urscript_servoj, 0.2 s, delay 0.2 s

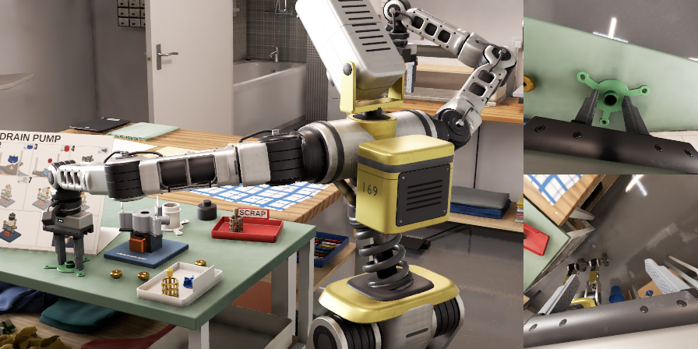R joints 145 63 -113 95 -63 114 -146, 370 -350 360, 0 0 -100, 0 -100 0, 110. L joints 76 62 -87 58 -91 79 117, 483 515 18, -1 0 -100, 86 51 0, 40. Torso joints 446. Base. Camera -1167 1028 704, 81 -51 -27, -53 -85 0
servoj([2.5307, 1.0917, -1.9673, 1.6592, -1.0958, 1.9977, -2.5561]) # right
rq_move(0) # right
servoj([1.3261, 1.0799, -1.5113, 1.0124, -1.5863, 1.3821, 2.0418]) # left
rq_move(163) # left
set_torso([0.446])
set_base([0.000, 0.000, 0.0000])

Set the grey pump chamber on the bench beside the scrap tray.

servoj([2.5332, 1.0896, -1.9660, 1.6545, -1.0942, 2.0017, -2.5575]) # right
servoj([1.3830, 1.0965, -1.5404, 1.0397, -1.5762, 1.4145, 2.0491]) # left
rq_move(161) # left
set_torso([0.444])
set_base([0.000, 0.000, -0.0001])
